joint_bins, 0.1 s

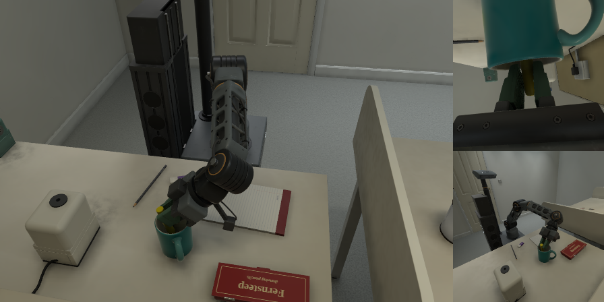R joints 80 35 66 -47 83 -81, 23 -560 114, -72 -11 -68, 16 -99 0, 16. Torso joints 222. Camera 255 -1034 722, -15 75 -65, 98 18 -2

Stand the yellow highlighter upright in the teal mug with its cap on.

128 128 128 128 128 128 0 128
